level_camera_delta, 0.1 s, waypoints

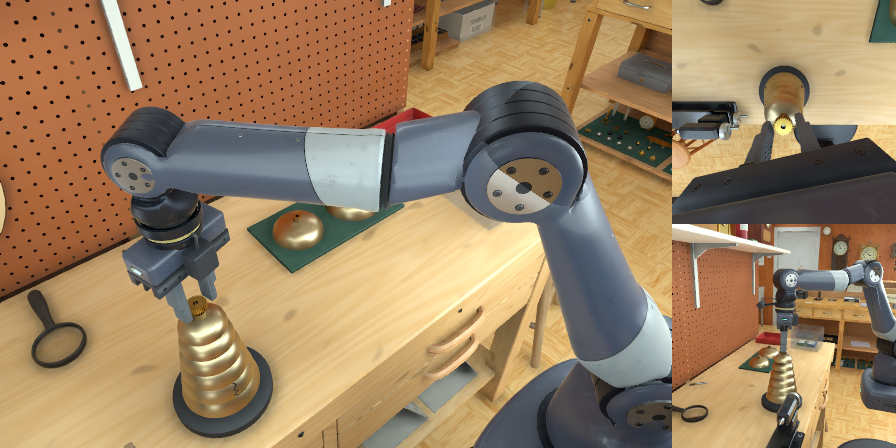R -187 497 407, -1 100 0, 56 1 83, 33. Base. Camera 715, -2 67 74, 100 2 0

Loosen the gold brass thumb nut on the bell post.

R500500499500555500502 B500500500
